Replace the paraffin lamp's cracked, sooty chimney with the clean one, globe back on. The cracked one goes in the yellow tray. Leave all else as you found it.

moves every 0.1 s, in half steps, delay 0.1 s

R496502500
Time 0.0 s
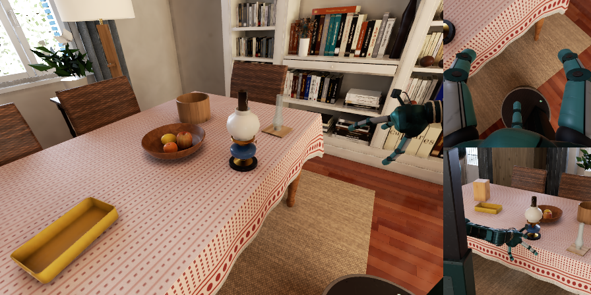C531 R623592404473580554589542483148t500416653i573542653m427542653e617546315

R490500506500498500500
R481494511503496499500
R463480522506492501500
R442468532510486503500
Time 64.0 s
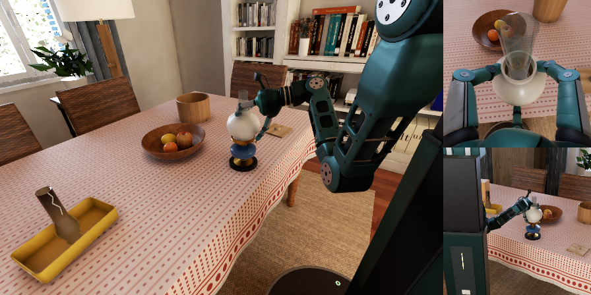C531 R519577430441560554581542542108t500455652i543525654m420546650e568583348

R500504500t500478500i514508499
Rt500496500i502501499
Rt500504500i497498499
Rt500506500
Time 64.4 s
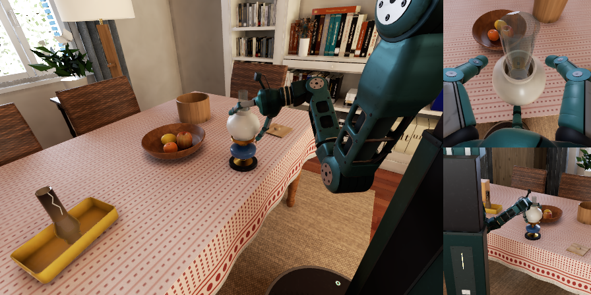C531 R519577430441560554581542542126t500439652i553531653m420546650e568583348

Rt500504500
Rt500504500
hold
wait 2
R507502495
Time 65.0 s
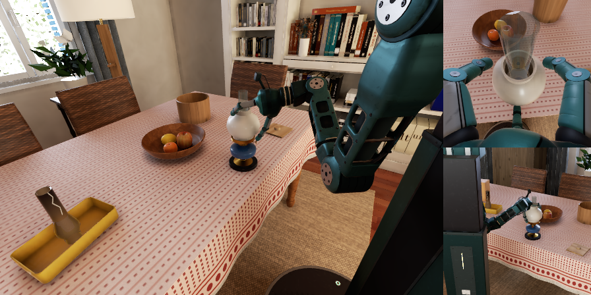C531 R519577430441560554581542542121t500444652i551529653m420546650e568583348

R516500486t500499500
R531498473
R542494465
R544490459
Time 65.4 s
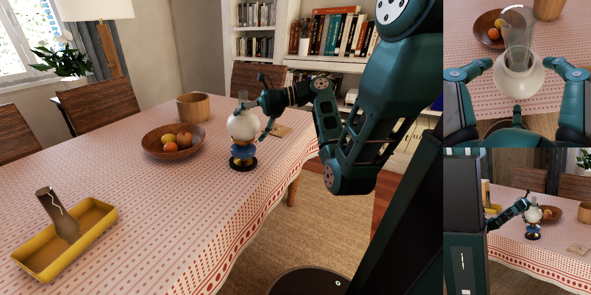C531 R523576425441560554581542542121t500444652i551529653m420546650e569584344

R543486461500500500500
R546476460
R546466460
R542464465
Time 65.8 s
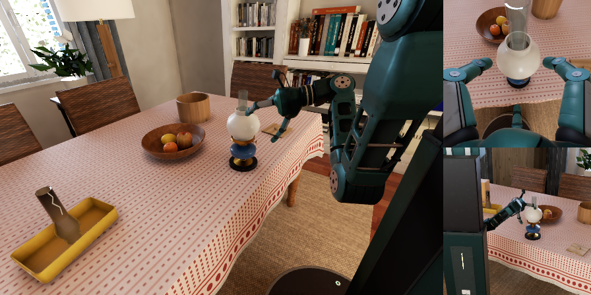C531 R533571417441559554580542542121t500444652i551529653m420546650e571584340

R532470471
R522480482
R512490488
R507496495
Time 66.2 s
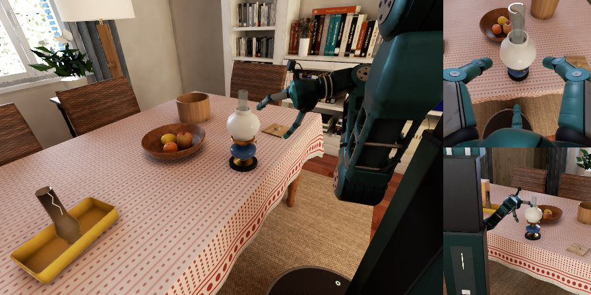C531 R539565411441559554580542542121t500444652i551529653m420546650e572584341

R503500499
hold
R499502502
hold
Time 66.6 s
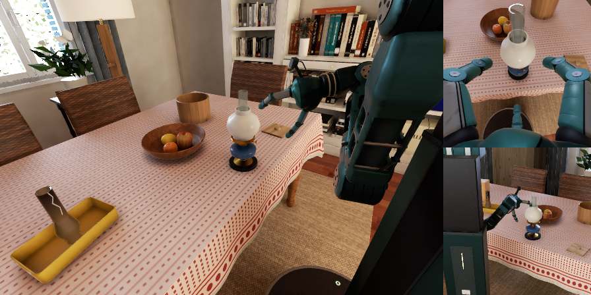C531 R540565410441560554580542542121t500444652i551529653m420546650e572584341

hold
hold
hold
hold
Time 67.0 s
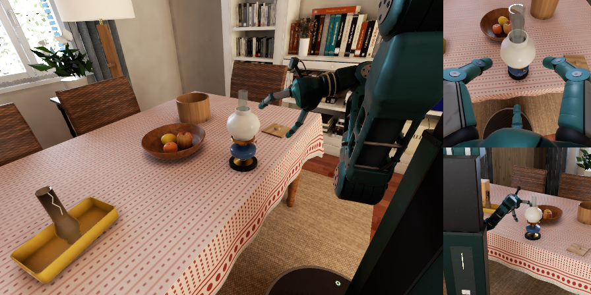C531 R540565410441560554580542542121t500444652i551529653m420546650e572584341

hold
hold
hold
hold
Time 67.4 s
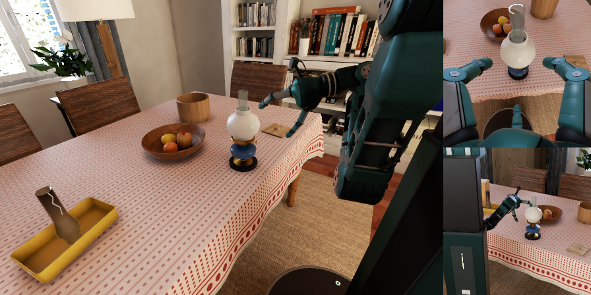C531 R540564410441560554580542542121t500444652i551529653m420546650e572584341

done
